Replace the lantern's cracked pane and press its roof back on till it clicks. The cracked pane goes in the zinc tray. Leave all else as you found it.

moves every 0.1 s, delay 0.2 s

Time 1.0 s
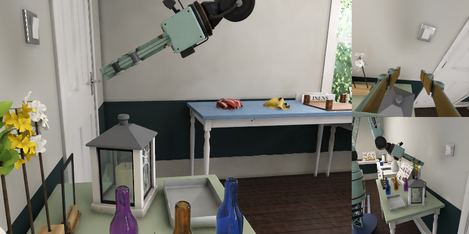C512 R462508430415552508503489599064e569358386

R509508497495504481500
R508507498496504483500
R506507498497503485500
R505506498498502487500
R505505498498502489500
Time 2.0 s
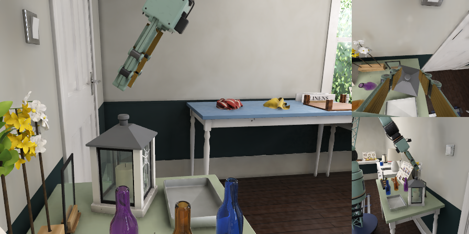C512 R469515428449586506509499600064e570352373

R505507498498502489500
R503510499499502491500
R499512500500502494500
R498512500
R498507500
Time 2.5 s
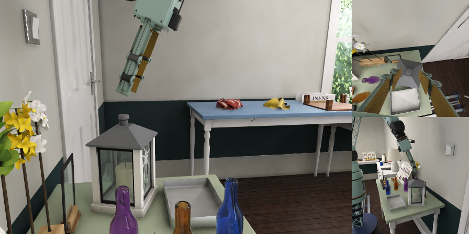C512 R471519428463593505513500599064e565354373

hold
R500499499500500500500
hold
hold
R500509498
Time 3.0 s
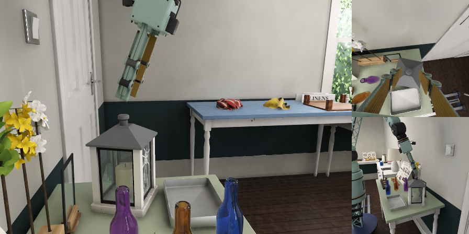C512 R470521428464593505513500599064e563355374

R499518497500500500482
R497526497
R495528497
R493527499500500500500
R493523501
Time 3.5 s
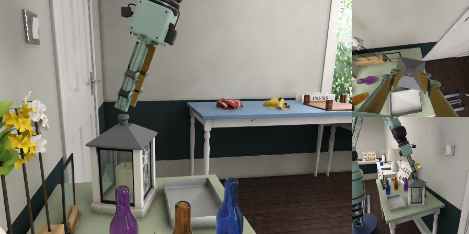C512 R469531426464593505513500599047e557359377

R495515501
R497508500
R499502500500500500500
hold
hold
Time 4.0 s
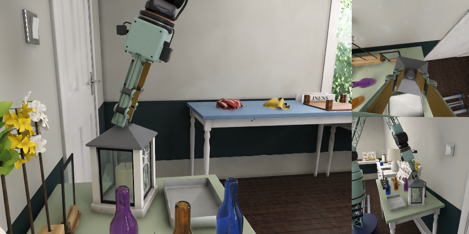C512 R467538427464593505513500599046e552363381

R500500500500500500460
R500500500500500500460
R500500500500500500460
hold
R500500500500500500465
hold
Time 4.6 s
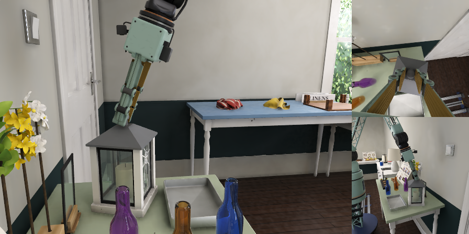C512 R467538427464593505513500599029e552363381

R500496500
R500477500
R500460499
R501467499
R500488501
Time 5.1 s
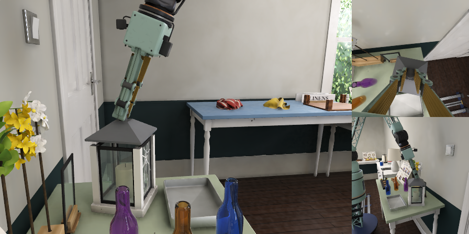C512 R467529426464593505513500599028e557359377

hold
R500499500
hold
R498500501
R487500506
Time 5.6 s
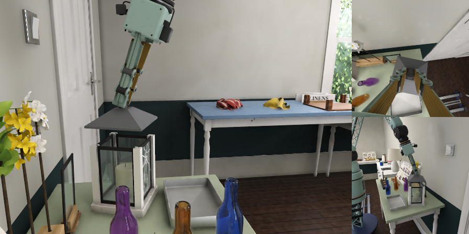C512 R467526427464593505513500599028e559358376

R474500512
R461500518
R452500522
R448499524
R448501524
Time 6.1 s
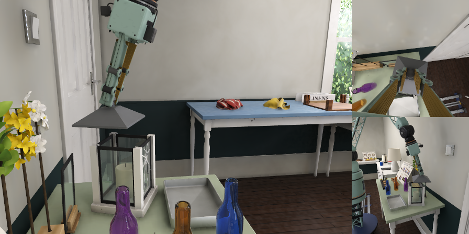C512 R455526433466594504513501599028e552362379

R453507521
R461517517
R476528510
R490536503
R498542500
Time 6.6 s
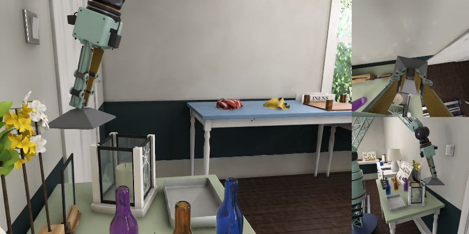C512 R430533444467594504513501599028e534379389

R501547499
R502552499
R502555499
R501553500
R501549500
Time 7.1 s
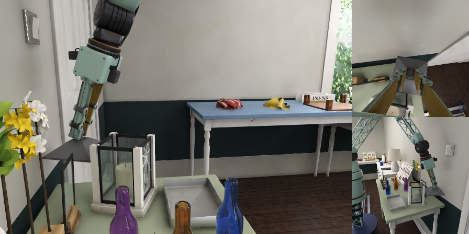C512 R430556444464593504513500599028e526388394

R501543500
R501537499
R501526499
R501514500
R502505499
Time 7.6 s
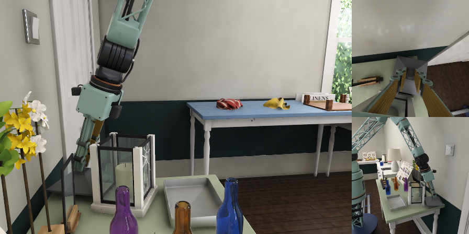C512 R429580444464593505513500599028e515405401

hold
hold
hold
R500500500500500500518
hold
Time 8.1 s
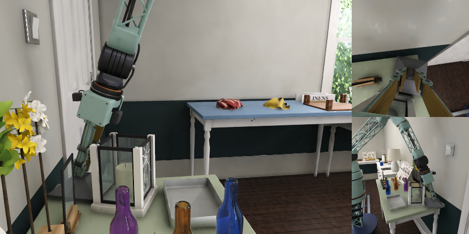C512 R430582444464593505513500599028e515406402

hold
hold
hold
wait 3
R503487500
R506472499500499500490
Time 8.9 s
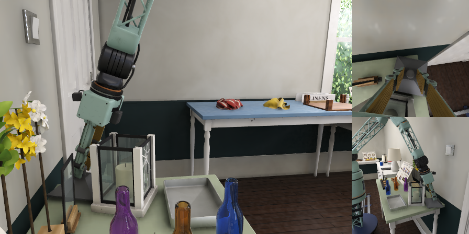C512 R430582444464593505513500599046e515406402

R509461498502495499500
R509461497503489496500
R510465496504485494500
R511469497505483494500
R510471497505482494500
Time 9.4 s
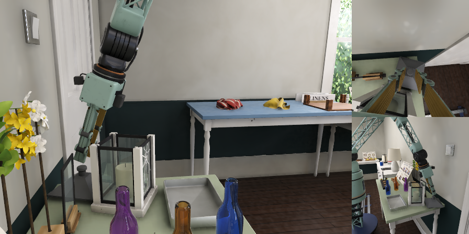C512 R433566443466594504502496600036e523393396

R510471496504482494500
R510471496504482494500
R510472496504482493500
R512475495504482493500
R515480493503481494500
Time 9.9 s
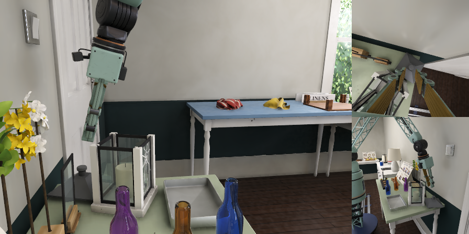C512 R439550441473596503470488595036e530383391

R520486492503481494500
R523491491503482494500
R526496489502482494500
R528499489502482494500
R529501488502481494500
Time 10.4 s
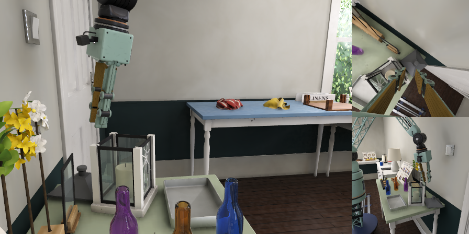C512 R449541437482598502439487578036e536376386

R529500487502481493500
R529500488501482493500
R529501488500482493500
R530500488500482494500
R529500488500481494500
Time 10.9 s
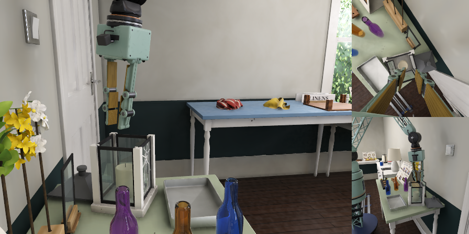C512 R463542431489599502417490555036e539372384

R527500489500482494500
R525501490500484494500
R518508493499489495500
R509514496499495497500
R503512499
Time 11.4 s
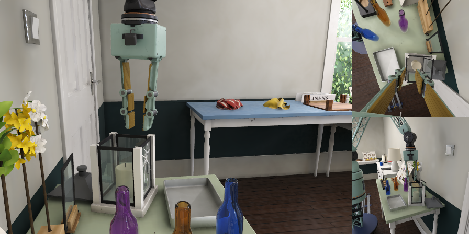C512 R479542424498600501402498522036e544368381

R501504499500499499500
R500499500
hold
R500502500500501500482
R500510500
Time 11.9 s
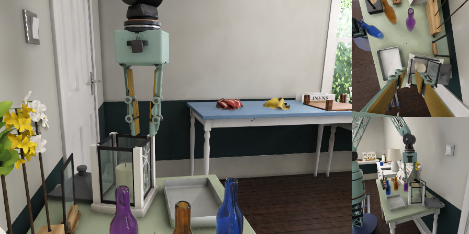C512 R480545424500600500402500519036e542370382

R500520501500500500500
R500526501500499500500
R501525501
R501517500
R500509500
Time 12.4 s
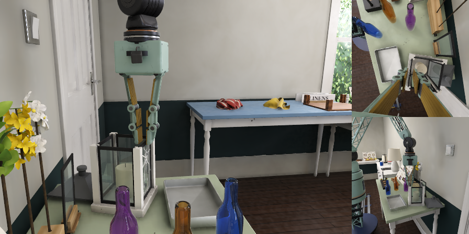C512 R480554424500600500402500519018e537375386

hold
hold
R500500500
R500500500500500500482
hold
hold
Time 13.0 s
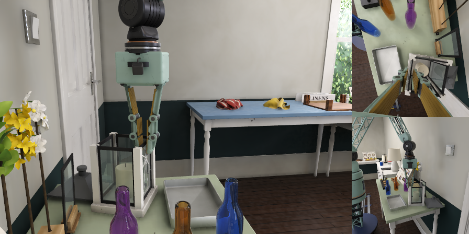C512 R480558424500600500402500519018e536376386

hold
hold
hold
hold
hold
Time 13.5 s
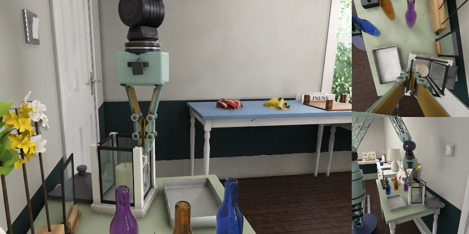C512 R480558424500600500402500519003e536376386

R500486500
R500471500
R501455500
R500449500
R500444500
R500444500
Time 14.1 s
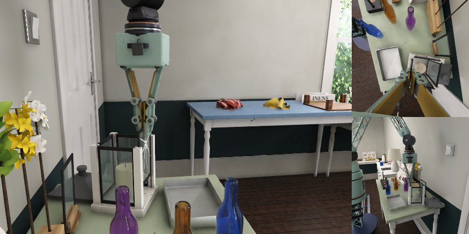C512 R480541424499600500402499519003e545367380

R500445500
R501447500499499499500
R506460499498494499500
R513477498496488499500
R518492498495484500500
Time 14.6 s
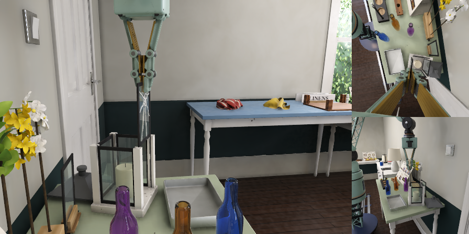C512 R481513424500600499401500515003e558356371

R521498497495482500500
R522500497494482500500
R522500496494482499500
R521500497494481500500
R521500496494481500500
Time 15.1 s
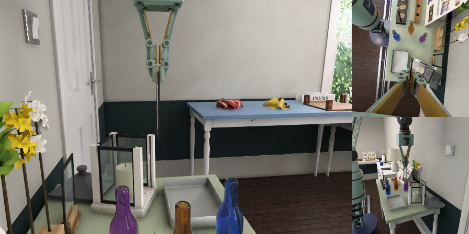C512 R492511422500600490401498483003e565354373

R519503497495482501500
R516508498495482501500
R513513498494482501500
R509517499494482502500
R507520499494482503500
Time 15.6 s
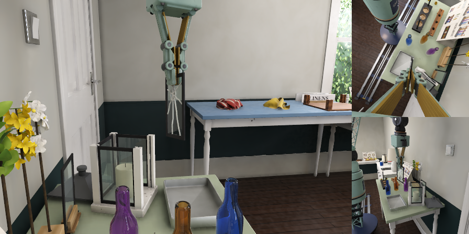C512 R501514421502598481413492451003e567355377

R507520499494482503500
R507520499495483504500
R507520499495483504500
R507519499495483505500
R506520499494483505500
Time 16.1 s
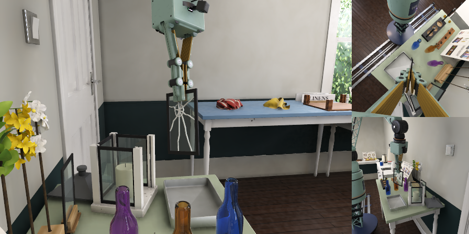C512 R505525420504596472435481426003e562360386

R508520499494483505500
R507521499494483505500
R507519498494483506500
R507519499495483506500
R507520499495483507500
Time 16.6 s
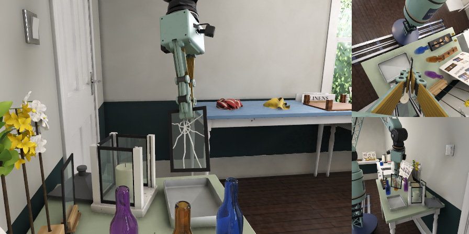C512 R509536419505592462464466413003e557368396

R507521499494484507500
R507520499494484507500
R507520499494484507500
R506520499495485507500
R505522499495487506500
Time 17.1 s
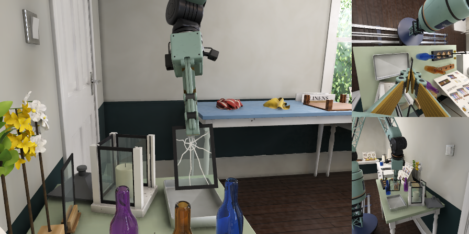C512 R513547419506589454498454411003e553376406

R504522499497492504500
R502521500
R501513500
R499504500501500500500
hold
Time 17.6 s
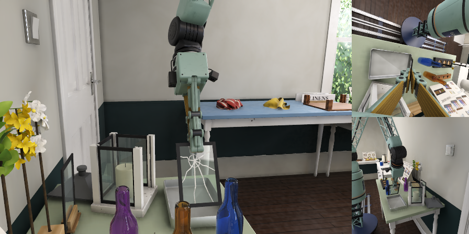C512 R514557418507586450512450414003e549384413

R500499500
R500501500
R499508500
R499515500
R499519500
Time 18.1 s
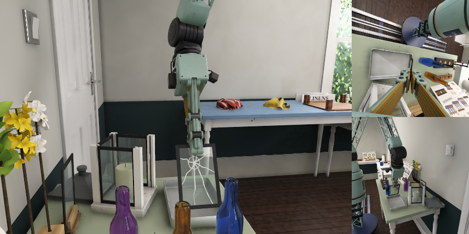C512 R514558418507587451512450414003e548384413

R499519500
R498513501
R499507500500500501514
hold
hold
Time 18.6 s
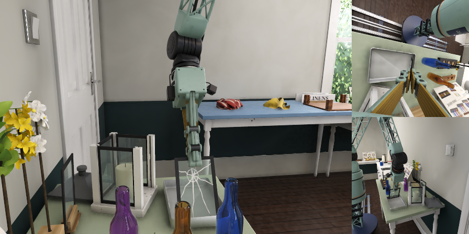C512 R513566418507586450512449415003e545390417

hold
hold
hold
R500501501500500500526
R500509506
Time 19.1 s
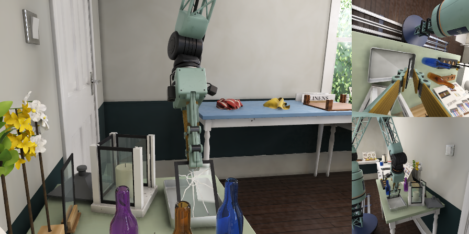C512 R513566418507586450512450414020e545390417

R499517511
R498523515
R497525516
R498525516501500500500
R498525516
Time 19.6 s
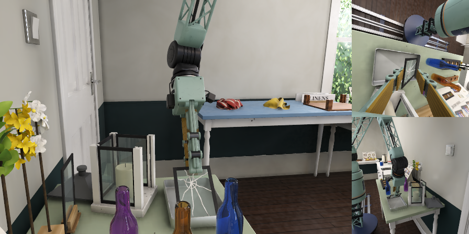C512 R513575424507586449512449415046e542398424

R498524515
R497522515
R498518512
R498514510
R500508505
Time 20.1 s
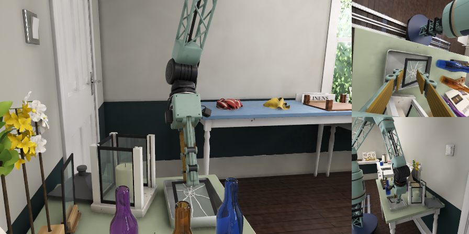C512 R511587432507586449512449415046e539410432

R500502502
hold
hold
R499493505
R498484510500500500490
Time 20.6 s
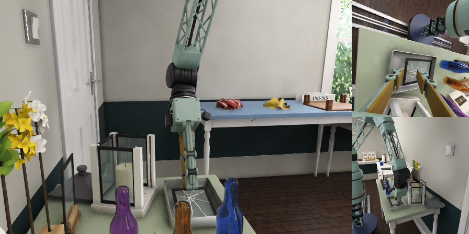C512 R511589433507587450512450414046e539411433

R497469512501498501500
R495458510501495502500
R490453502503490503500
R486457495504485504500
R484458490504482505500
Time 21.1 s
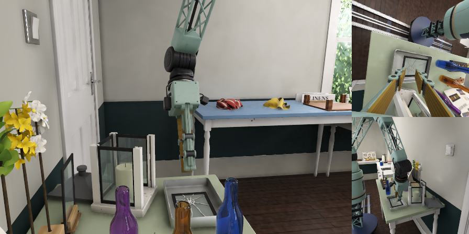C512 R509572438507588453520453414036e544399426

R484458491504481505500
R483459492504482505500
R483460491504482505500
R481464490504482506500
R478469488504482506500
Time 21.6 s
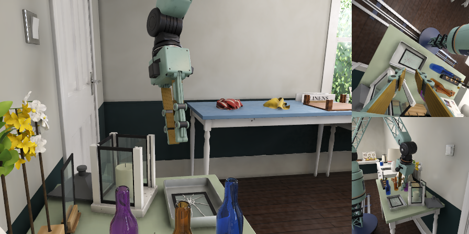C512 R500550433512593465552464422036e545382407

R473478485503482505500
R469485483503482505500
R464493481504482505500
R462497479504482505500
R460500478504482506500
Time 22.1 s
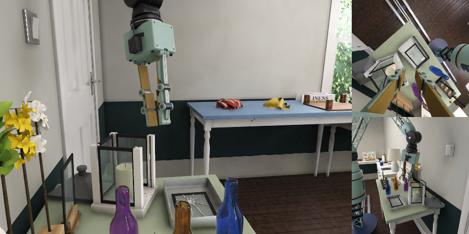C512 R485539425512596477578476443036e541375392

R460501479504482506500
R461500479504482506500
R460501479504482506500
R461501479504482506500
R461502478504482507500
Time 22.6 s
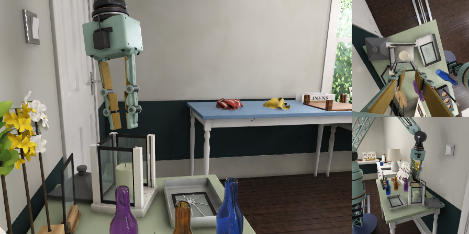C512 R464539414510599488595487472036e531377380

R460506479504482507500
R462509480504482506500
R464513481503483506500
R468515482503484506500
R478516488503489505500
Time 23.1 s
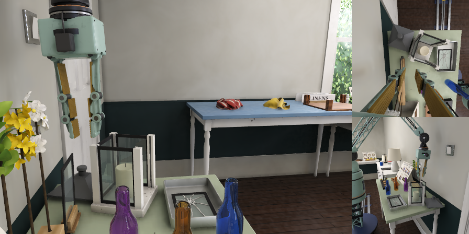C512 R443543403504600497600496505036e521380370

R489518494
R497512499500499502500
R500504501
hold
hold
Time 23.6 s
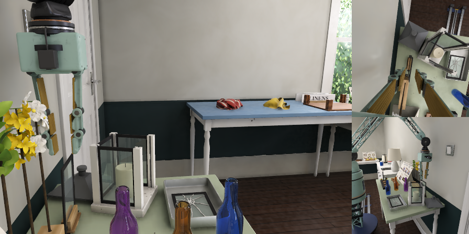C512 R437549399501600500599499515036e517384368

R500514501500500502480
R500526502500500503500
R501535502499500503500
R501532502
R500521501500500502500
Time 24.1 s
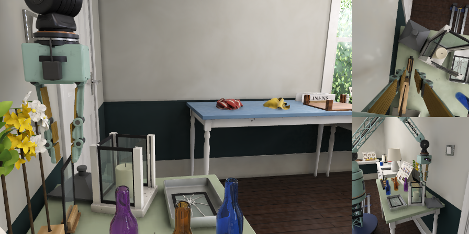C512 R437558400498600499599502515017e514388370

R500511499
hold
hold
R500500500
R500500500500500500484
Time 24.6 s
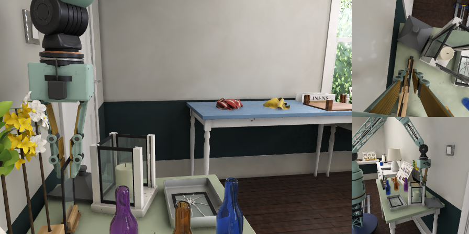C512 R437564400496600499599504515016e512390371

hold
hold
hold
hold
hold
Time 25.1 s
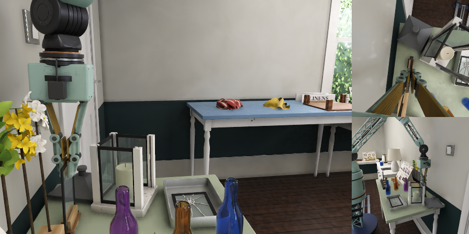C512 R437564400496600499599504515003e512390371

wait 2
R500493500
R500484501
R501475500
R502469500
R502459500500502500500
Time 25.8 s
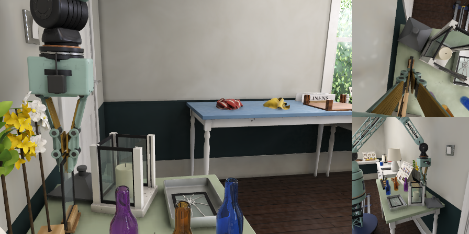C512 R437558400496600500599504515003e515387370

R502449501500504499500
R501445501499505499500
R501446501499506498500
R503446502499506498500
R506448503500507498500
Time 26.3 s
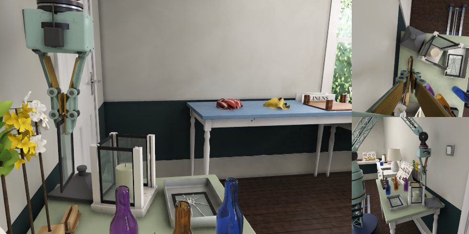C512 R438533400496600500600504508003e527374366

R518458511500507498500
R533471519500508498500
R543486525499508499500
R547495527499507499500
R548500528500506498500
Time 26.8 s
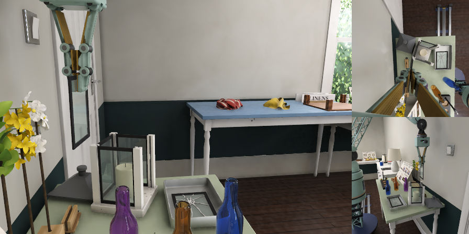C512 R451513407497600500600503494003e542363365

R548500527500506497500
R546500526501506497500
R542501525501506497500
R531503518501505497500
R519506511
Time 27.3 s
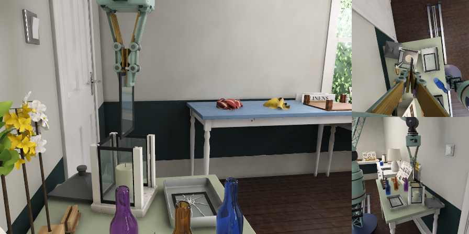C512 R475514421498600499599502483003e556357370

R508511504
R502512501
R499508500
hold
hold
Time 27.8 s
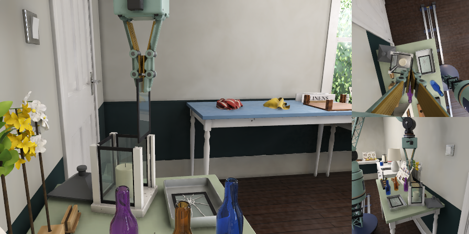C512 R480518424500600500598500481003e556358373

hold
R500502500
R500504501499501500500
R500505501
R500505500
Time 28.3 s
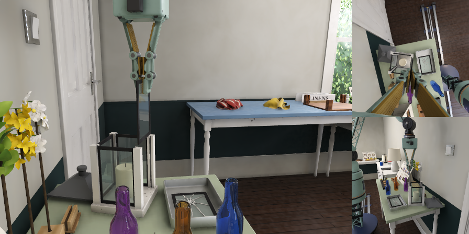C512 R480519424500600500598500481003e555359373

R500505499
R500505500501500500500
hold
hold
hold
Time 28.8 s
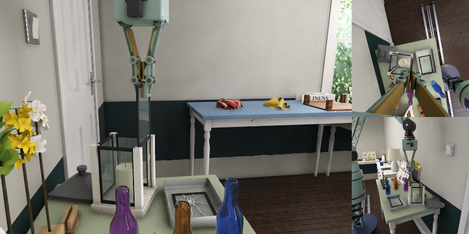C512 R480521424500600500598500480003e554359374

R500514500
R500529500
R500542500
R500545500
R500548500
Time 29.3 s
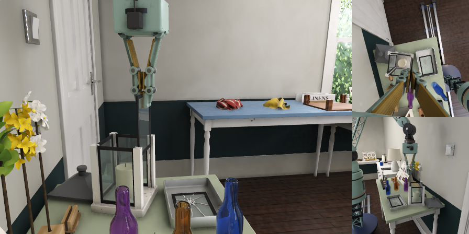C512 R480532424501600500598499480003e549364378

R500548500
R500544500
R500539500
R500526499
R500513499
